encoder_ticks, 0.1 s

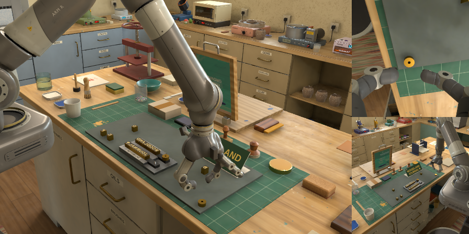R joints 28 43 -26 109 25 39 -64, 408 -397 81, 4 -1 -100, 92 -40 4, 34, tips 0 -31 158, 30 124 157, 0 27 160, -30 121 161. Torso joints 878. Base. Camera -332 -832 693, 74 53 -42, 59 -81 2
2372,2543,1754,3283,2332,2495,1320,34,0,-31,158,30,124,157,0,27,160,-30,121,161,878,0,0,2048

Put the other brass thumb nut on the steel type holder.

2385,2545,1757,3275,2325,2501,1303,34,0,-30,158,30,125,157,0,28,160,-30,125,157,878,0,0,2048
